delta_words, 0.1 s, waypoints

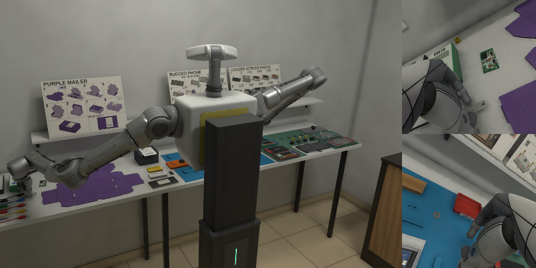R 285 743 1932, 0 100 -1, -23 1 97, 5, tips 17 35 122, 18 66 124, 7 47 80, -11 43 72. L -821 891 1478, 9 99 6, 57 0 -82, 6, tips 17 -35 122, 19 -67 123, 7 -47 80, -11 -44 71. Base. Camera 896, 1 35 93, 100 -2 0

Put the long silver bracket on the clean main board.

R right 1 tipaway 0 close 1t500500500i500500500m500499499r500500499 L right 0 tipaway 0 close 5t501496500i500504500m500499499r500500500 B500500500
